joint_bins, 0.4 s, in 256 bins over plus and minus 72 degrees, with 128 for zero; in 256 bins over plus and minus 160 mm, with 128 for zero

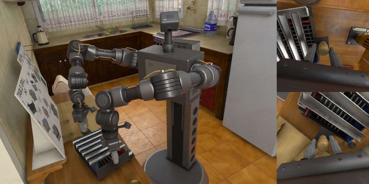R joints 114 24 -128 99 -59 17 -145, 545 -231 125, -1 0 -100, 79 61 -1, 39. L joints 106 5 -115 76 -71 21 133, 589 85 139, 0 0 -100, 46 89 0, 40. Torso joints 682. Base. Camera 954 646 785, -62 -64 -45, -68 73 -8

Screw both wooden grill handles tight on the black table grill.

129 128 127 128 129 129 114 57 128 128 129 127 127 128 160 57 127 128 128 128
